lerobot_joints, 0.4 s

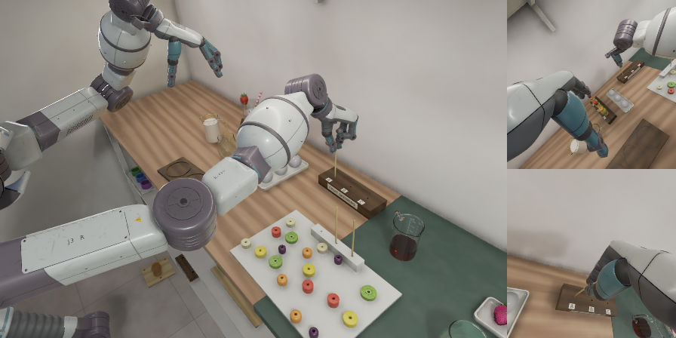R joints 118 2 -68 42 -131 70 -141, 1054 63 163, 2 3 -100, 100 0 2, 0, tips 21 41 154, 25 62 154, 8 54 86. L joints 114 50 -38 112 68 -112 45, 689 274 398, 0 0 -100, -100 0 0, 119, tips 22 14 152, 30 -130 154, 6 -130 154. Torso joints 363. Base. Camera 584 -700 756, 19 78 -60, 94 -32 -11
{"right_j1.pos": 118.4, "right_j2.pos": 2.5, "right_j3.pos": -68.3, "right_j4.pos": 41.9, "right_j5.pos": -130.9, "right_j6.pos": 69.6, "right_j7.pos": -140.8, "right_grip.pos": 0, "right_thumb_x.pos": 20.7, "right_thumb_y.pos": 41.3, "right_thumb_z.pos": 154.4, "right_index_x.pos": 25.5, "right_index_y.pos": 62.3, "right_index_z.pos": 154.4, "right_middle_x.pos": 8.5, "right_middle_y.pos": 54.2, "right_middle_z.pos": 85.8, "left_j1.pos": 113.7, "left_j2.pos": 49.6, "left_j3.pos": -37.6, "left_j4.pos": 111.7, "left_j5.pos": 68.0, "left_j6.pos": -112.3, "left_j7.pos": 44.6, "left_grip.pos": 100, "left_thumb_x.pos": 21.5, "left_thumb_y.pos": 13.7, "left_thumb_z.pos": 151.9, "left_index_x.pos": 29.9, "left_index_y.pos": -129.6, "left_index_z.pos": 153.6, "left_middle_x.pos": 5.8, "left_middle_y.pos": -130.1, "left_middle_z.pos": 154.5, "t1.pos": 362.5, "forward.pos": 0.0, "left.pos": 0.0, "turn_left.pos": 0.0}

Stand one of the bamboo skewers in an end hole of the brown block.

{"right_j1.pos": 119.5, "right_j2.pos": 4.2, "right_j3.pos": -67.5, "right_j4.pos": 44.8, "right_j5.pos": -130.4, "right_j6.pos": 72.0, "right_j7.pos": -140.7, "right_grip.pos": 7, "right_thumb_x.pos": 20.7, "right_thumb_y.pos": 34.6, "right_thumb_z.pos": 153.1, "right_index_x.pos": 22.7, "right_index_y.pos": 80.0, "right_index_z.pos": 155.9, "right_middle_x.pos": 8.5, "right_middle_y.pos": 54.2, "right_middle_z.pos": 88.8, "left_j1.pos": 113.7, "left_j2.pos": 49.5, "left_j3.pos": -37.6, "left_j4.pos": 111.8, "left_j5.pos": 68.0, "left_j6.pos": -112.4, "left_j7.pos": 44.7, "left_grip.pos": 100, "left_thumb_x.pos": 21.5, "left_thumb_y.pos": 13.7, "left_thumb_z.pos": 151.9, "left_index_x.pos": 29.9, "left_index_y.pos": -129.6, "left_index_z.pos": 153.6, "left_middle_x.pos": 5.8, "left_middle_y.pos": -130.1, "left_middle_z.pos": 154.5, "t1.pos": 362.8, "forward.pos": 0.0, "left.pos": 0.1, "turn_left.pos": 0.0}
